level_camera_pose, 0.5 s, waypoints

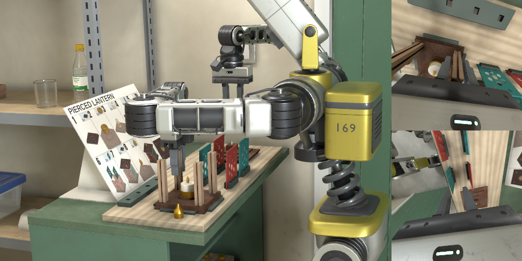R 96 366 1858, 0 100 0, -93 0 37, 29. L -68 496 1678, 0 100 0, 38 0 93, 29. Base. Camera 1440, -1 23 97, 100 4 0
R524591715500600500407500537029 L483624669500600500538500593029 B500500500

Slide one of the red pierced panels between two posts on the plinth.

R521594716 L483619669500600500538500593034
